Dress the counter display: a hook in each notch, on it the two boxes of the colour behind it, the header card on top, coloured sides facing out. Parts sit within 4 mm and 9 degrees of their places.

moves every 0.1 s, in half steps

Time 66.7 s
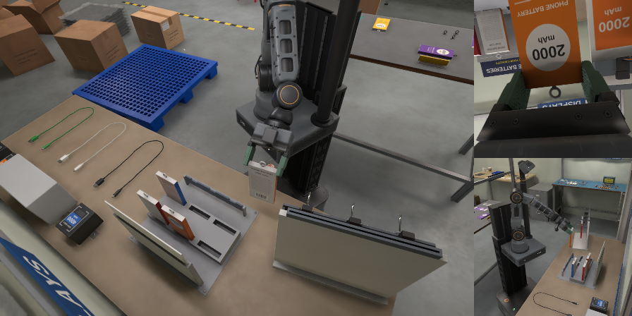C550 R504632351464557426590500456078e522557459

R600512479500490500500
R598516463499490498500
R587520450499492498500
R574522448500492500500
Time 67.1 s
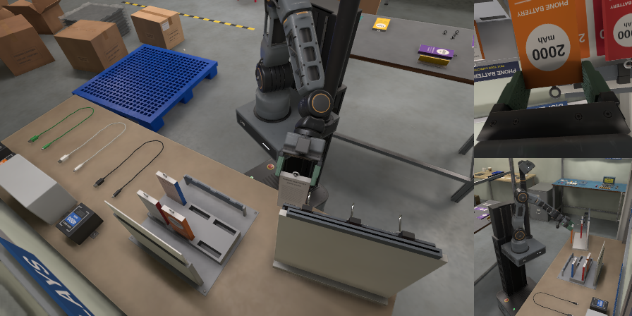C550 R527636343469557424593499462078e525558450

R552518459500494500500
R532512473500496500500
R513504488
hold
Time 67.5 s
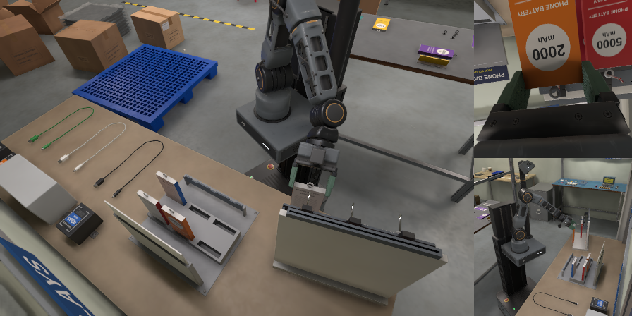C550 R533638338471557423594500465078e529560442

hold
hold
hold
R499496490499500498500
R498492480
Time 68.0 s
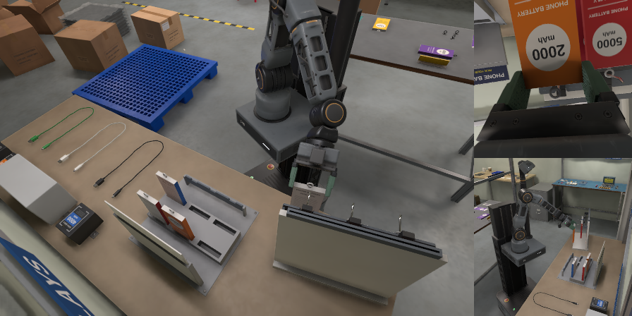C550 R532638337471557423594499465078e529560442

R497494476497500499500
R497496478
R497500482
R495504485
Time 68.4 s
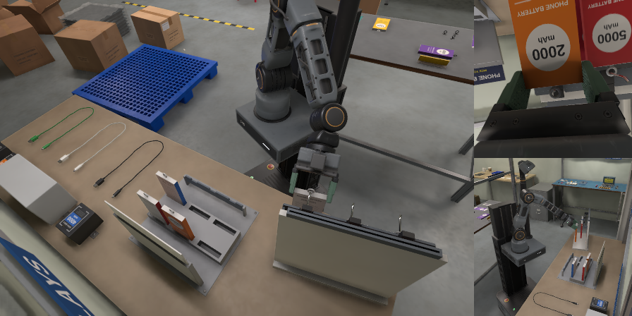C550 R532637332472557423594498465078e529561439

R493506485
R493506483
R493506479
R492502475
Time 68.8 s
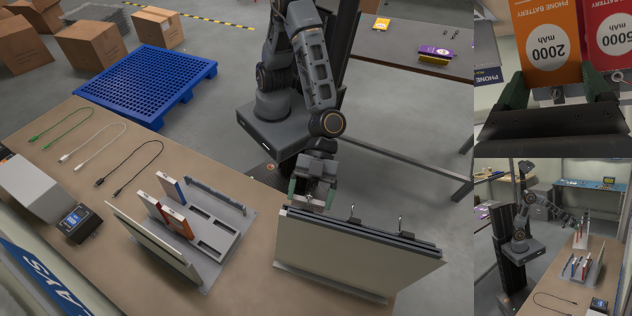C550 R530639328472557423594498465078e529563435

R490502474
R488502474
R491504478
R495502485
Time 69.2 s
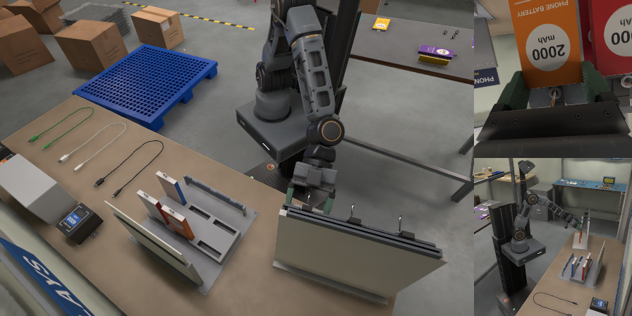C550 R528639324472557423594498465078e529564431

R498502494
hold
hold
hold
R500498500500500500509
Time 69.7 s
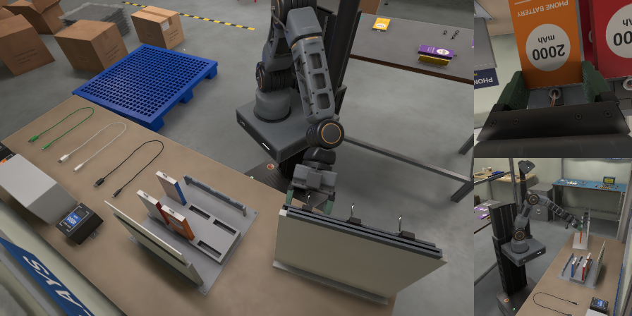C550 R528640322472557423594498465078e529565430

hold
hold
hold
R502500508
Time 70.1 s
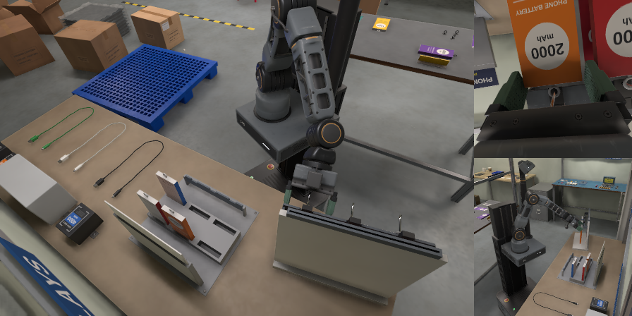C550 R528640322472557423594498465087e529565430

R507500521
R514496538
R519492555
R514488567
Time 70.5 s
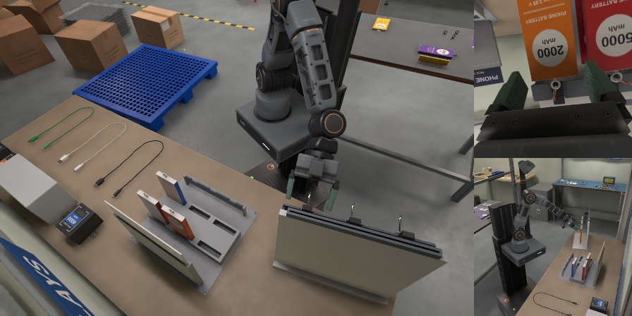C550 R531639331472557422594498465087e529562436

R502488573499500503500
R471494570495500506500
R436504564494500506500
R411510557494502506500
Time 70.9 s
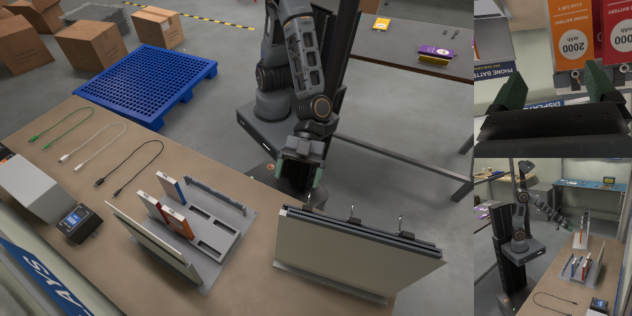C550 R523638346470553421594501465087e526559448

R404512555494504506500
R401512552495506504500
R398512548496506501500
R392514544498508501500
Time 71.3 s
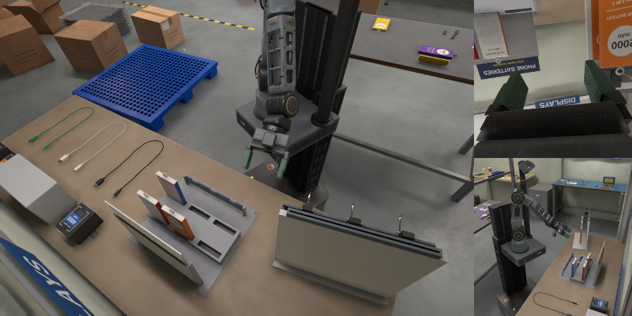C550 R501641357466549420592502461087e522557457

R390516538498512501500
R390516530499514498500
R389516526501512497500
R388516524503512497500
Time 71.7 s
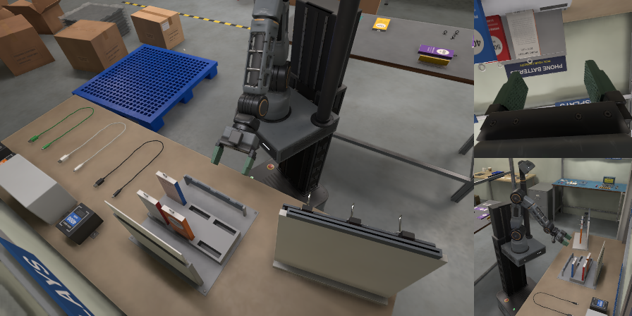C550 R478644364460550423589501454087e520557456

R388516524503512497500
R388514524503512495500
R387516527505512494500
R389516526505510496500
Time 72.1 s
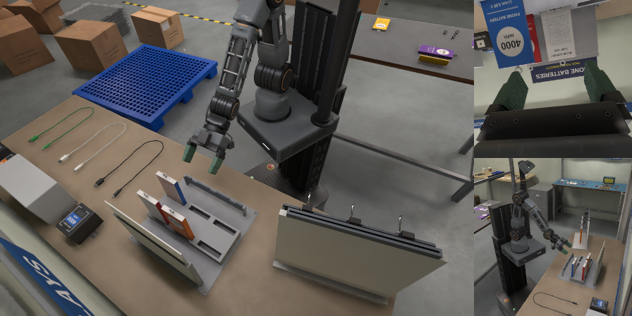C550 R454648370455554428584499446087e513558451

R393516525508508498500
R410514522506506498500
R438510515504504499500
R466504506
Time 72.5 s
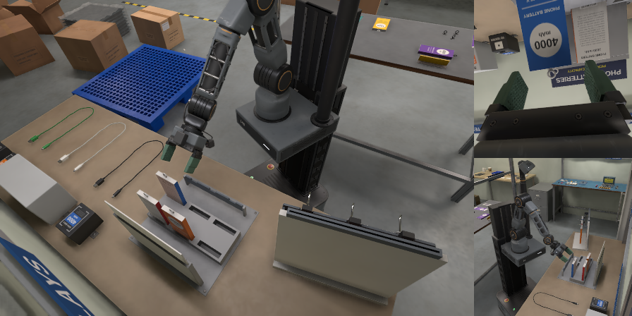C550 R438650374454557432582500443087e505561447

R486500502
hold
hold
hold
R496504493
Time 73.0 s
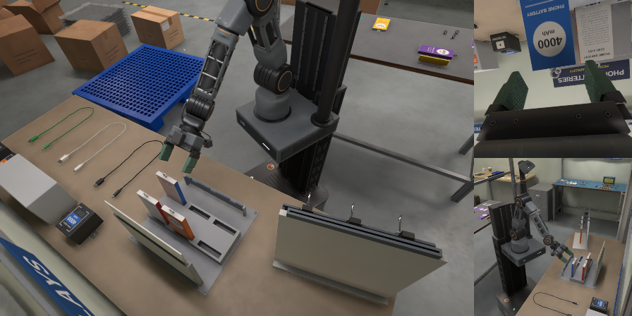C550 R437650374453557432582500443087e504561447

R490510486500502500500
R483518478501502502500
R482520474501502502500
R481516472
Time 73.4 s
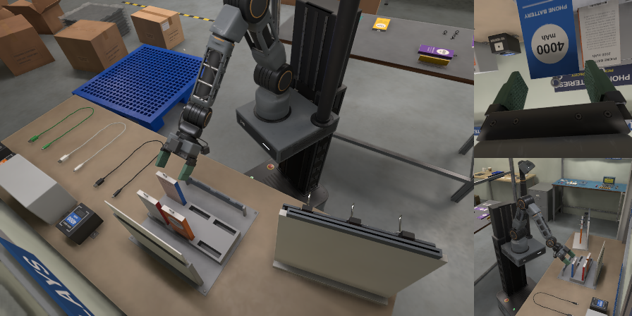C550 R433654369452557433582501442087e500563443

R482512476
R485508479
R489506485
R493502492
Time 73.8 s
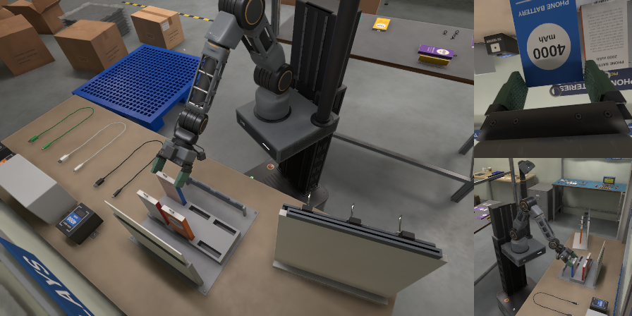C550 R430656365452557433582501442087e497566439

hold
R500500500
R500500500500500500497
hold
R500500500
hold
R500500500500500500496
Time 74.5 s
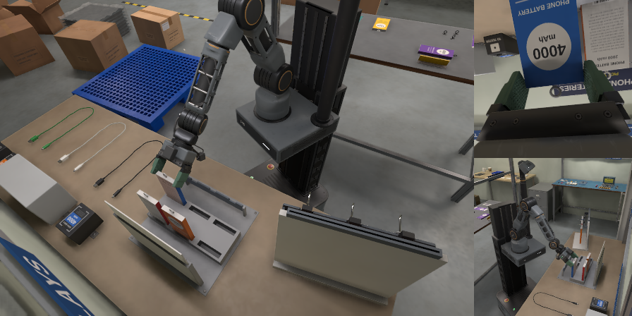C550 R430656365452557433582501442084e496566438

hold
R500500500500500500497
hold
R500500500500500500497
hold
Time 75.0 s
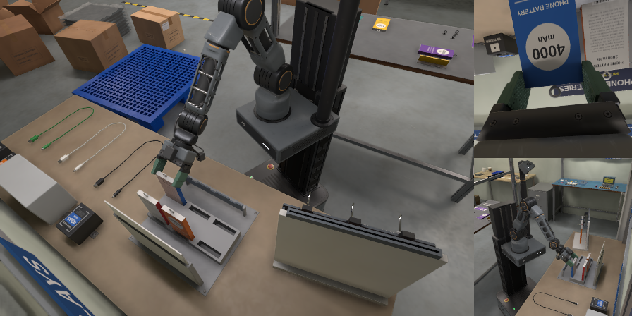C550 R430656365452557433582501442078e496566438

R500498500
R500486500
R500470500
R501454502
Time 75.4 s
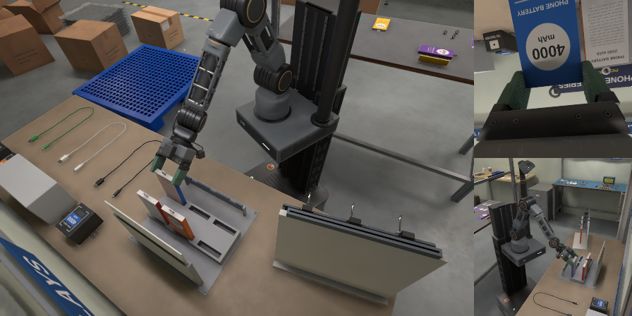C550 R430652365452557433582501442078e498565440

R504444501
R516442497
R531448492
R555462487500498500500
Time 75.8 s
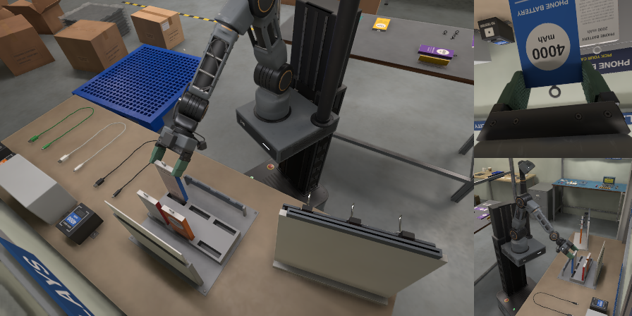C550 R435640364452557433582501442078e505561445

R573474486500496500500
R575484485
R567488487499498503500
R560490490
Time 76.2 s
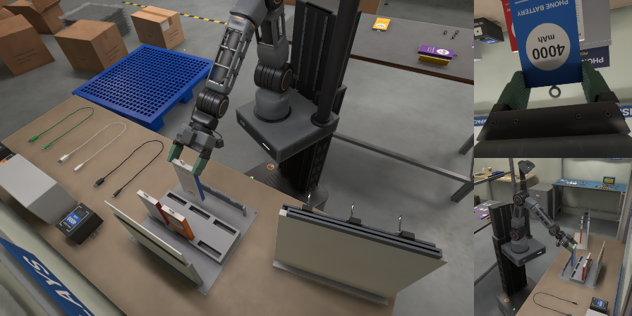C550 R449637361453556432583501444078e512559450

R554490492500498500500
R553492490500496500500
R553492490500496500500
R554492492
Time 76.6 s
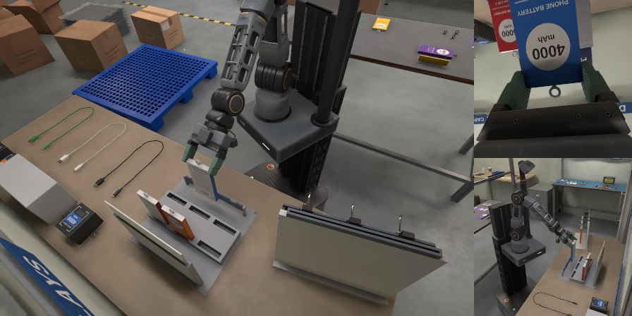C550 R462636359455556431584501446078e517558453

R558492490502498499500
R566492490502496499500
R576494489
R590492487500496500500
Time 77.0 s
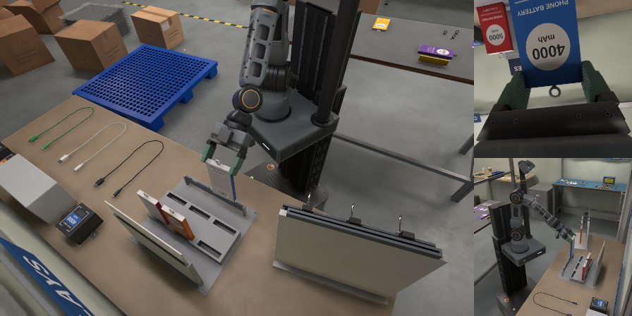C550 R477634356457557430585501448078e520557457

R603492483500494500500
R607492481500494500500
R609494481500494500500
R611494478499494498500
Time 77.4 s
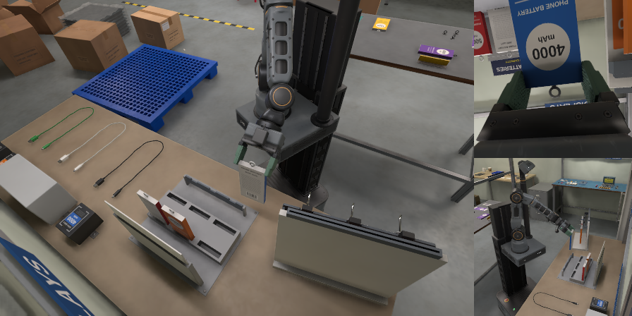C550 R500633352460557428587501452078e522557458

R610496476499494498500
R609498474500494500500
R609500473500494500500
R606502469500494500500
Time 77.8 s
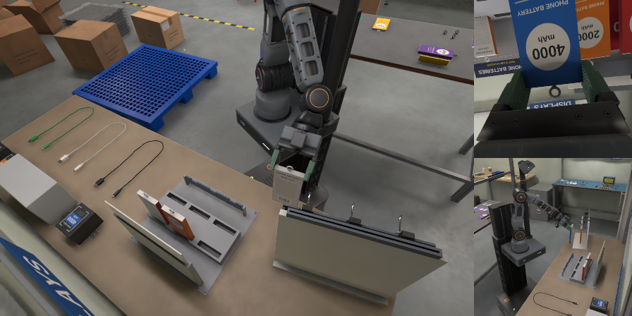C550 R524632346463557427589501455078e525558453

R607504467500494500500
R606506463500494500500
R603508460499494498500
R601508454499494498500
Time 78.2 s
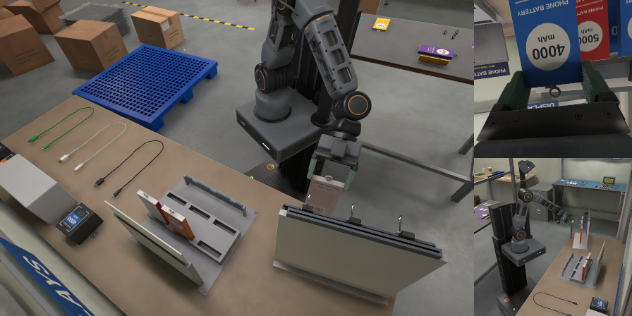C550 R546634338466558426591500458078e532560442

R602510450500494500500
R599510446500494500500
R594510446500494500500
R589510443499494498500
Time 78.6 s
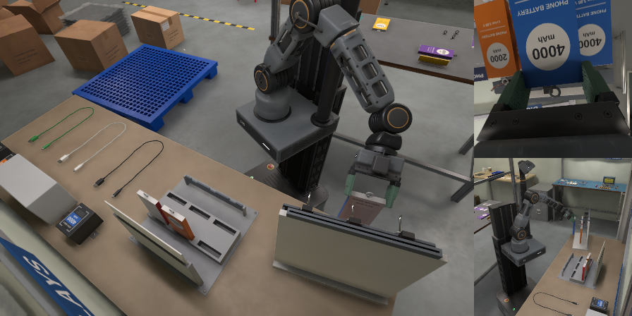C550 R567636327469558425592501462078e543567430

R583510445499494498500
R560506458
R536502474
R515500489498498501500
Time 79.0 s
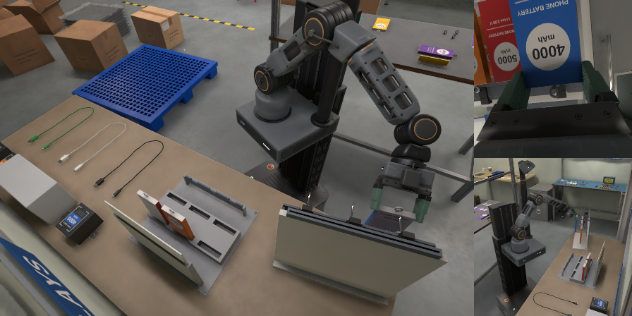C550 R579638319470558424593500464078e550575422

hold
hold
hold
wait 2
R497498499
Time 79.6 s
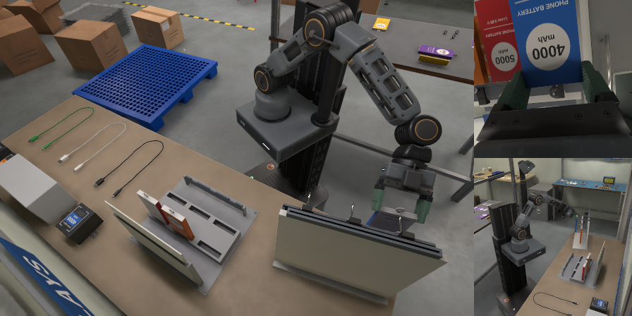C550 R579638319471557424593500464078e551576422

hold
hold
hold
R499494496
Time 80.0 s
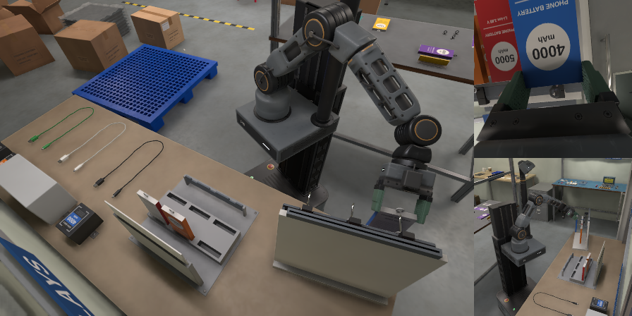C550 R579638318471558424593500464078e551576422

R497490490497498499500
R495494485
R495500485
R496506487
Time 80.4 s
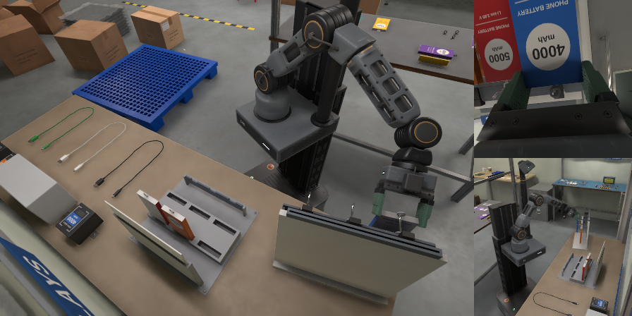C550 R578637315472557423594499465078e550576421

R496506487
R493506483
R492506480
R493504483
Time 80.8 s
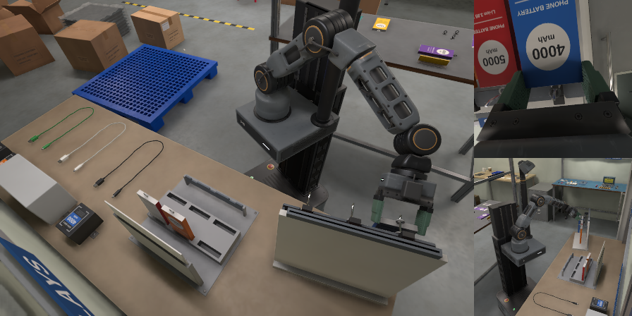C550 R576639312472557423594499465078e551578418

R496504487
hold
hold
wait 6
R500500500500500500509
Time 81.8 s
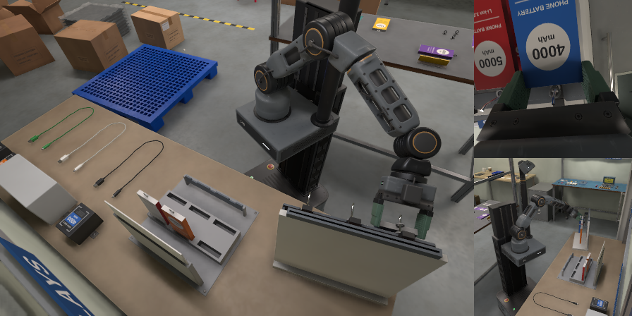C550 R576639310472557423594499465078e551579417

hold
hold
hold
hold
